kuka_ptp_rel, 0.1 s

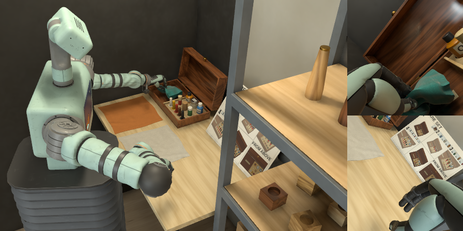R joints 81 51 -105 134 39 -69 110, 339 -69 142, 0 0 -100, 82 58 0, 27, tips 13 20 104, 18 59 105, 3 59 105. L joints -12 47 16 74 34 -9 22, 381 685 77, 46 26 -85, -74 -42 -53, 0, tips 13 -30 105, 18 -42 106, 4 -41 105. Torso joints 300. Base. Camera 313 -1149 1218, 5 81 -59, 100 -6 0

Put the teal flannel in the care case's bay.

L: PTP_REL {A1 -0.42, A2 -0.24, A3 0.18, A4 0.31, A5 -0.12, A6 0.14, A7 -0.07}
